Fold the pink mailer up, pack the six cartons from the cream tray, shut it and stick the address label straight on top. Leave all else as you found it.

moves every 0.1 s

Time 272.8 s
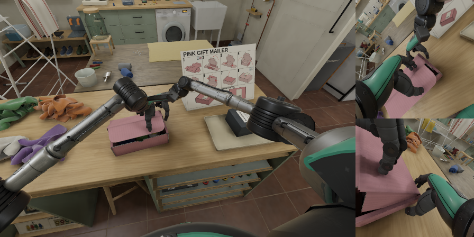C547 R476629378481596482410490542073t515503624i524591625m506590625r490540566l479539560e558567315 L473606347501600494507494400062t515492625i524414625m506415626r490459566l479461559e415575267 E481546

L500500500
R500499500 Li500501500
hold
L499502500505500501500
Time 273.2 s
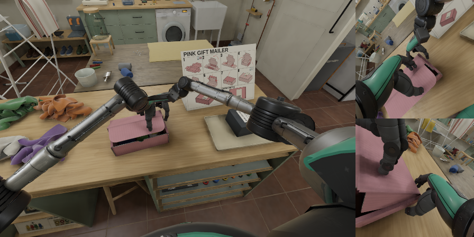C547 R476629378481597482410490542073t515503624i524591625m506590625r490540566l479539560e558567315 L473606347501600494507494400062t515492625i524414625m506415626r490459566l479461559e415575267 E481546

L498506500511500501500
R500500499 L497509501516500501500i500501500
L497511502518500501500
R500500499 L497511504515501501500
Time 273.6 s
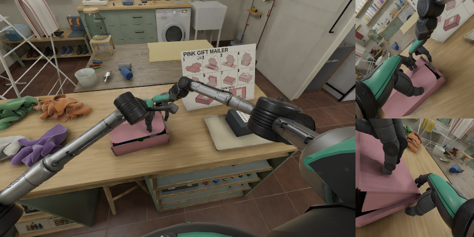C547 R476629378481597482410490542073t515503624i524591625m506590625r490540566l479539560e559568315 L472608348499599513506513401062t516492625i524415625m506415626r490459566l479461559e411578261 E481546

L497511507511501500500
R501500499 L496511511506500500500i500499500
L495510513t499499500
L496507511
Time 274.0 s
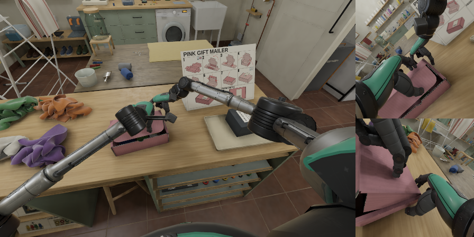C547 R477629378481597482410490542073t515503624i524592625m506590625r490540566l479539560e559568315 L471612352499597522506522403064t516494625i524415625m506415626r490459566l479461559e411580259 E481546

L498503506500500500500
Ri499499500 L499501502t498497500
hold
Ri500498500 Lt498496499
Lt499495499
hold
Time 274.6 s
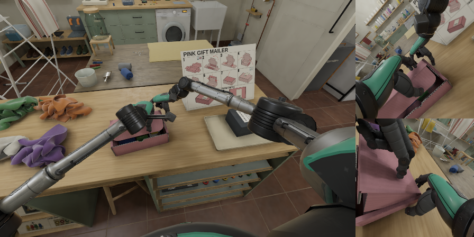C547 R477629378481597482410490542073t515503624i524591625m506590625r490540566l479539560e559568315 L471613353499598522506522403064t515494624i524415625m506415626r490459566l479461559e411580259 E481546

R499499499 Lt499495500
hold
Ri500498501 Lt498495501
hold
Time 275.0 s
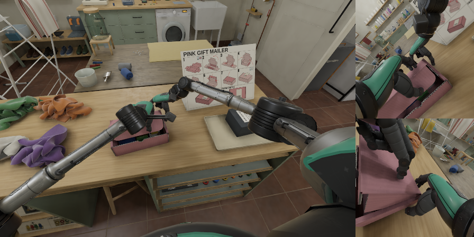C547 R476629377481597482410490542073t515503624i523591625m506590625r490540566l479539560e559568315 L471613353499598522506522403063t515493624i524415625m506415626r490459566l479461559e411580259 E481546

Lt498494501
hold
Lt499495500
hold
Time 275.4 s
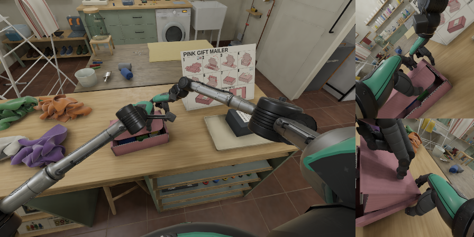C547 R476629378481597482410490542073t515503624i523591626m506590625r490540566l479539560e559568315 L471613353499598522506522403062t515491625i524415625m506415626r490459566l479461559e411580259 E481546

Ri501499500
L499503500501500500500
L499507499503500500500
Ri501498499 L500509497
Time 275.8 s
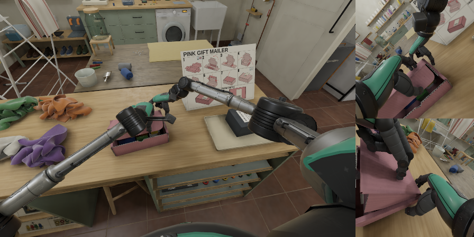C547 R476629378481596482410490542073t515503624i523591626m506590625r490540566l479539560e559568315 L471614353499597524506524403062t515491624i524414625m506415626r490459566l479461559e411581258 E481546

L501510496t499497500
L501510496499500500500
Ri502499500 L501511496497500500500t500497500
L501509497i500502500m501501500
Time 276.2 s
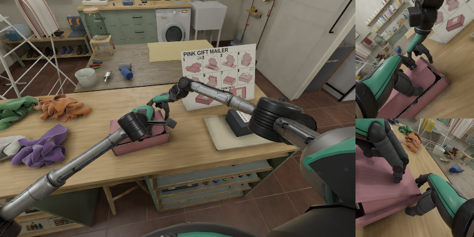C547 R476629378481597482410490542073t515503624i524591625m506590625r490540566l479539560e559568315 L471617351499597523506523403064t515492625i523413625m506413625r490459566l479461559e411582257 E481546

L500506498
R500500500500499500500i501498501
Lm501502500
Li500503501
Lt500491500i500505501m500504500
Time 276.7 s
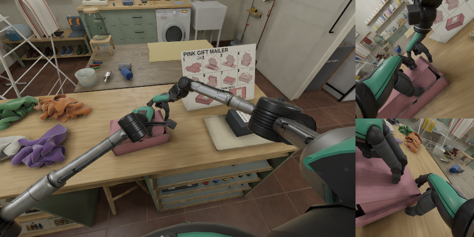C547 R476629378481597482410490542073t515503624i524591626m506590625r490540566l479539560e559568315 L471618351499597523506523403064t515493625i524413626m506413625r490459566l479461559e411582257 E481546

L500502499500501501500t500492500i500505500r500500499l500500499
L500501499501501501500r500500498l500500498
L499501499502500500500
L499500499503500500500
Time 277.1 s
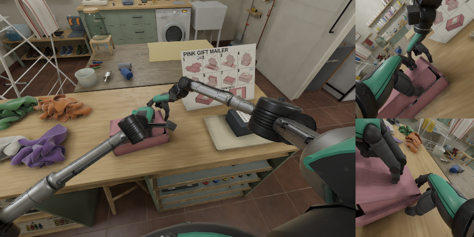C547 R476629378481597482410490542073t515503624i524591626m506590625r490540566l479539560e559568315 L471618351499597526506526404062t516492625i524415625m506414625r490459564l478461558e411583256 E481546

L499499499503500500500
L499499499503500500500e496499499
Lr500500499
Ri500498500 Lt499492499i500504500m500503499
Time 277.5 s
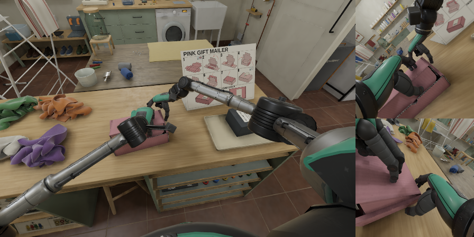C547 R476629378481597482410490542073t515503624i524591626m506590625r490540566l479539560e559567315 L471617351499596529506529404059t516490625i524416625m506417625r490459563l478461557e410583255 E481546

hold
Lm500502500
hold
hold
L500501501497500500500
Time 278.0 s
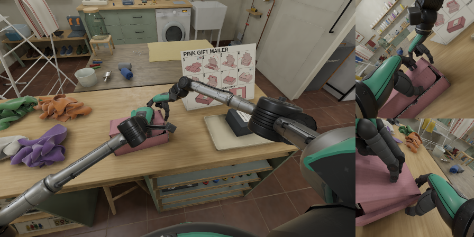C547 R476629378481597482410490542073t515503624i524591625m506590625r490540566l479539560e559567315 L471617351499596529506529405057t516489624i524417625m506417625r490459563l478461557e410583255 E481546

L500503502492500500500
L500504503489501500500
L499505503488501500500
L499505502489500500500
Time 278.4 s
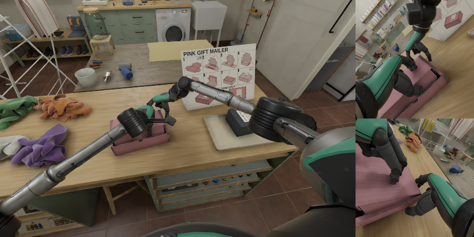C547 R476629378481597482410490542073t515503624i523591625m506590625r490540566l479539560e559568315 L471617351499599517505517402056t516490624i524418625m506419625r490459563l478461557e411581259 E481546

L500506501489500500500
Ri501497500 L500506501491500500500t500491500i499503500m500501500l501500499
Lt500489500m500502500r500500499
L499504501t500486499i499506500m500504500l500499499
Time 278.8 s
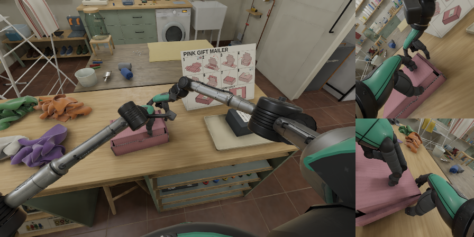C547 R476629378481597482410490542073t515503624i523591625m506590625r490540566l479539560e559568315 L471618351500600509505509401057t516491624i524419625m506419625r490459562l478460556e413580261 E481546

Lt499484499m500505500
hold
L499503499t500482498i499507499m500506499r500499499l501500499
Ri502497500 L497500494499500500500t500481498i499508499
L495497489t500480498m500507499r500500499
L491497486t499480497i500510499m500508499r500500499l500500499
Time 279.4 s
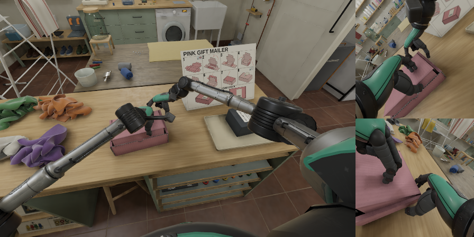C547 R476629377481597482410490542073t515503624i525591625m506590625r490540566l479539560e559567314 L470617348500600509506509401043t517481624i523422625m506424624r490459561l479460555e411580259 E481546

R500499499 L489497486498500500500t499481497i500511500m500508499r500500498
Ri500497501 L487497486497500500500t499483496i500511499m500508499r500499497l500499498
L487498485497500500500t499490498i500508499m500505500l500499498
Ri499498501 L487498485497500500500t498496499i500506499r500499497l500499498
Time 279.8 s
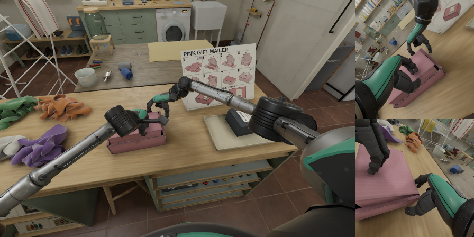C547 R476629377481597482410490542072t515503624i525589626m506590625r490540566l479539560e559567315 L465616342500600507506507400020t517467622i524431624m506432624r490458558l478459553e406580256 E481546

L489500486t498503501i500503500m500500501l500499498
Ri499501500 L493504490t499514503i500495502m500494502r500501505l500501504
Ri499502499 L497509493t499518502i500487501m500489501r500501506
L499510496i500486501m500490501r500501505e498499498
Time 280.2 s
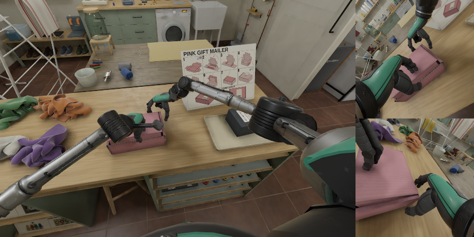C547 R477629377481597482410490542072t515503624i523589626m506590625r490540566l479539560e559567315 L463618339500600506506506400042t515481624i524424626m506424625r490459562l478460556e403580252 E481546

L499506499499500500500i500488500r500500502
Ri500501500 Li500496499r500500502l500500502
L500501500i500503499m500497500r500500502
L500500500500500500500m500497501r500500502
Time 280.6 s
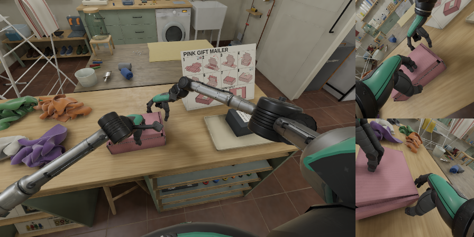C547 R477629377481597482410490542073t515503624i523591625m506590625r490540566l479539560e559568315 L463619338500600505506505400051t515486624i524418625m506421625r490459565l478460558e403579252 E481546

Lm500497501l501500501
L500504499m500498501r500501501
L501510498
L501514498l500501501
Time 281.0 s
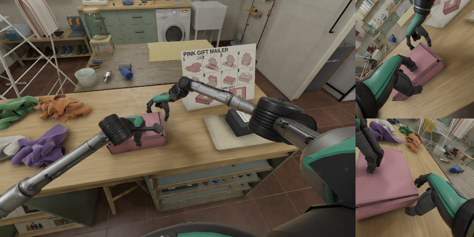C547 R476629377481597482410490542073t515503624i523591625m506590625r490540566l479539560e559568315 L463621338500600506506506400051t515486624i524420625m506419625r490460566l479460559e403580251 E481546

L501514498
L501512499
L500511500
L500509500m501501500
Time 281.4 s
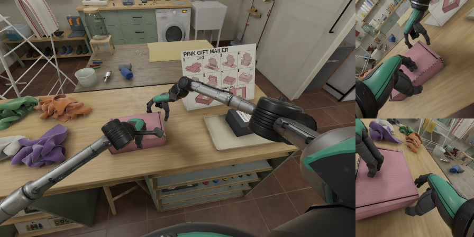C547 R477629377481597482410490542073t515503624i523591625m506590625r490540566l479539560e559568315 L463624338500600507506507400050t515486624i524420625m506420624r490460566l478461560e403581250 E481546

hold
Li500501501
Lm501500502
hold
R501497502 L500505498
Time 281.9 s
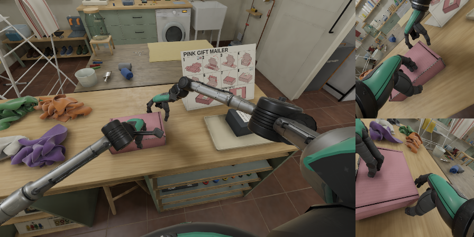C547 R477629377481597482410490542073t515503624i523591625m506590625r490540566l479539560e559568315 L463624339500600508506508400050t515486624i524421626m506421625r490460566l478461560e403581250 E481546

R502488505 L500497498
R504476508501500500500 L498486498
R507463505504500501500 L493473496499501500500
R512455499507500502500 L484465493501502500500
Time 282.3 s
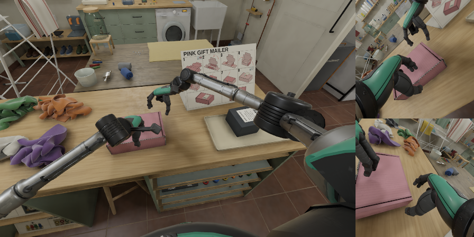C547 R479618379481597485410488541073t515503624i523591625m506590625r490540566l479539560e563565315 L461617337500600506505506400050t515486624i524421626m507420626r490460566l478461560e402580250 E481546

R519451492509501503500 L474466487501503500500m499501499e473482486
R526453488509501503500 L465470485501503500500e469479479
R532457484508501503500 L459476484501503500500e469479473
R537462482507500503500 L457481484501502500500e470479468
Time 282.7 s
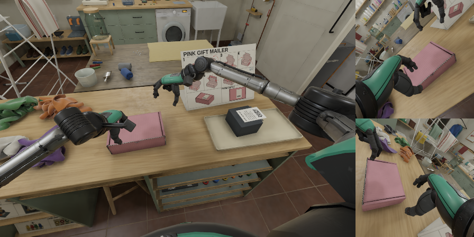C547 R489600375477597498411479541073t515503624i523591625m506590625r490540566l479539560e581559312 L447606331500600509501509400050t515486624i524421626m506421625r490460566l478461560e391573242 E481546

R540467479507500503500 L457484483501502500500e472477466
R543470478506500503500 L456485483
R544473477506500502500 L455487483500502500500
R546475477505500502500 L455489483
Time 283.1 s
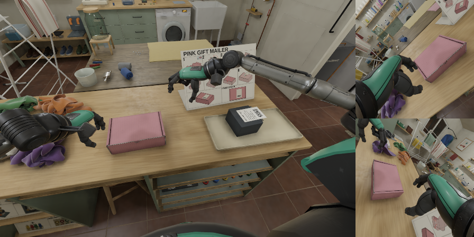C547 R506588366473596508412472539073t515503624i523591625m506590625r490540566l479539560e601551301 L429600325500600510499510400050t515486624i524421626m506421625r490460566l478461560e380563228 E481546

R546478476505500502500 L455490483501501500500
R541481479504500502500 L460491485501501500500
R525489487 L475495491
hold
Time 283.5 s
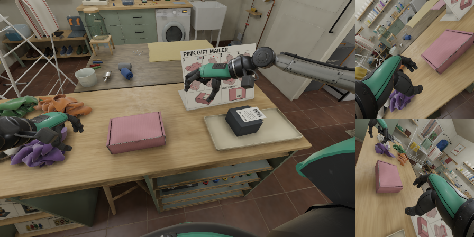C547 R519582360471595513413468537073t515503624i523591625m506590625r490540566l479539560e614541288 L416597320500599511498511401050t515486624i524421626m506421625r490460566l478461560e375553216 E481546

R501501501499500500500
hold
hold
L500499499
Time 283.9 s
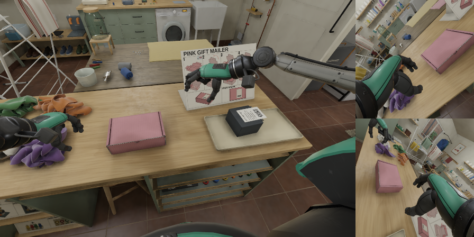C547 R519582360472595512413469538073t515503624i523591625m506590625r490540566l479539560e614540287 L416597320500599510498510401050t515486624i524421626m506421625r490460566l478461560e375553215 E481546

hold
R500499499
hold
hold
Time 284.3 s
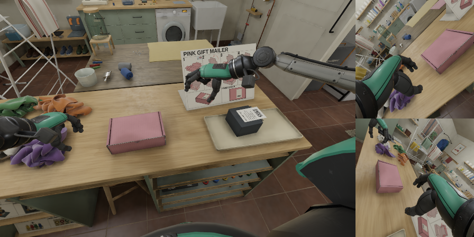C547 R519582359472595513413469538073t515503624i523591625m506590625r490540566l479539560e614540287 L416597320500599511498511401050t515486624i524421626m506421625r490460566l478461560e375553215 E481546

hold
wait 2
B499496500
B498491501
R502500500 B497485502
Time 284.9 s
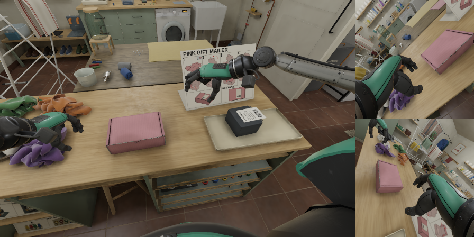C547 R519582360472595513413469538073t515503624i523591625m506590625r490540566l479539560e615540287 L416597320501599511498511401050t515486624i524421626m506421625r490460566l478461560e377553215 E481546

B496480503
B495473504
B494468505
B492464505
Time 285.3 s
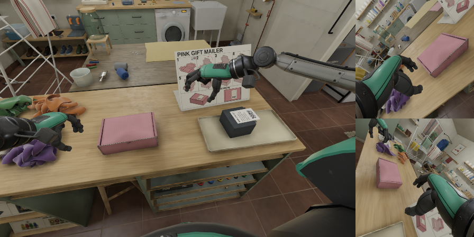C547 R519582359472595513413469538073t515503624i523591625m506590625r490540566l479539560e614540287 L416597320500599511498511401050t515486624i524421626m506421625r490460566l478461560e376553215 E481546

B491459505
B491455506
B491451507
B490449507
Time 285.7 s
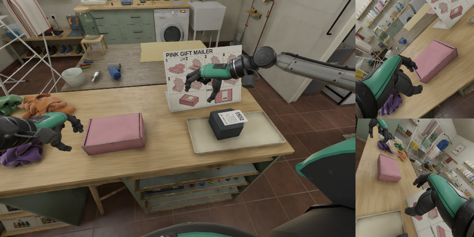C547 R519582360472595513413469538073t515503624i523591625m506590625r490540566l479539560e614540287 L416597320500599511498511401050t515486624i524421626m506421625r490460566l478461560e376553215 E481546

B489446507
B489444507
B488443507
B488443508
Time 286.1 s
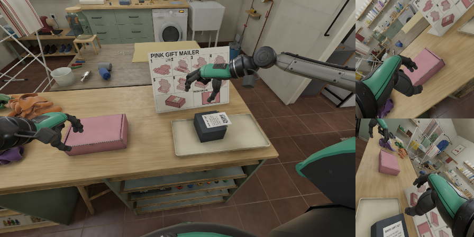C547 R519582359472595513413469538073t515503624i523591625m506590625r490540566l479539560e614540287 L416597320500599511498511401050t515486624i524421626m506421625r490460566l478461560e376553215 E481546

B488443508
B489444508
B489446507
B490448507
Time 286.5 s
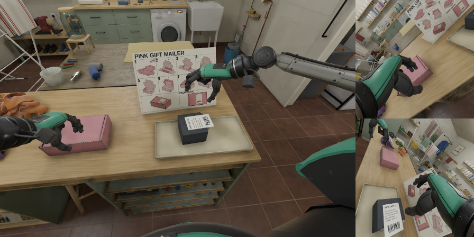C547 R519582359471595512413469538073t515503624i523591625m506590625r490540566l479539560e614540287 L416597320500599511498511401050t515486624i524421626m506421625r490460566l478461560e375553215 E481546

B490450506
B491454506
B492458506
B493462505
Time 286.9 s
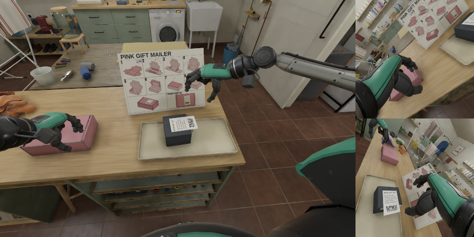C547 R519582359471595513413469538073t515503624i523591625m506590625r490540566l479539560e613540287 L416597320500599511498511401050t515486624i524421626m506421625r490460566l478461560e375553215 E481546

B493467504
B494472504
B495478503
B497483502
